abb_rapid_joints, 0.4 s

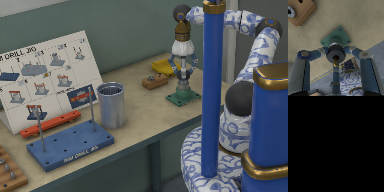R joints 45 72 100 105 -70 95 -162, 488 69 117, -1 -1 -100, -71 -70 1, 44, tips 0 -30 146, 26 15 146, -26 16 147. Torso joints 482. Base. Camera -1132 553 982, 85 -17 -50, -22 -98 -5
MoveAbsJ [44.7,72.4,100.0,105.1,-70.2,95.3,-161.9], vmax, fine, tool0;
g_MoveTo 44.3;
Set_thumb [0.0,-30.1,145.7];
Set_index [25.9,14.8,146.2];
Set_middle [-26.1,15.9,146.8];
Set_torso [482.2];
Set_base [0.0,0.0,0.0];

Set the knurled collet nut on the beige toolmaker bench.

MoveAbsJ [44.5,69.3,102.4,102.4,-66.8,97.6,-162.8], vmax, fine, tool0;
g_MoveTo 29.4;
Set_thumb [0.0,-14.5,139.7];
Set_index [4.3,2.3,135.9];
Set_middle [-3.1,3.9,136.4];
Set_base [-0.2,0.1,0.0];
